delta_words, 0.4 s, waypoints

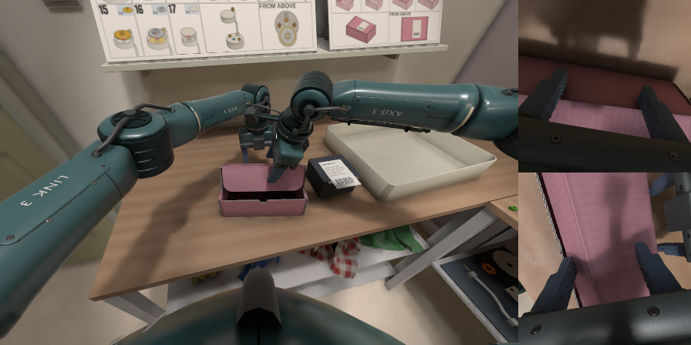R 31 318 366, -26 93 25, -1 -26 97, 65. L 7 401 478, 8 99 -6, 100 -8 2, 79. Base. Head 0 43. Camera 469, 0 68 73, 100 0 0

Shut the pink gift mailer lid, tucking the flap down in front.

R right 1 down 33 away 3 tipaway 2 close 1 L down 1 tipaway 0 B500500500
